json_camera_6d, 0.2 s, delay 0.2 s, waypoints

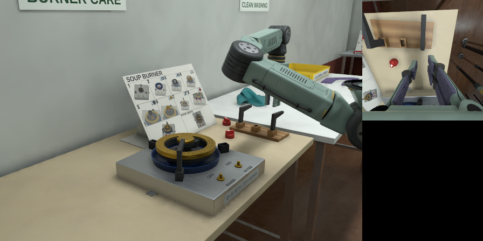R 350 -75 1247, -3 97 25, 76 18 -62, 25. Base. Camera 479, -1 -95 -31
{"arm": {"position": [0.350, -0.075, 1.247], "rotation": [0.646, -0.175, 0.743, 0.763, 0.183, -0.620], "gripper": 0.025}, "base": [0.000, 0.000, 0.000]}

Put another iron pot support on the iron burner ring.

{"arm": {"position": [0.376, -0.058, 1.284], "rotation": [0.665, -0.174, 0.726, 0.746, 0.198, -0.635], "gripper": 0.025}, "base": [0.000, 0.000, 0.001]}
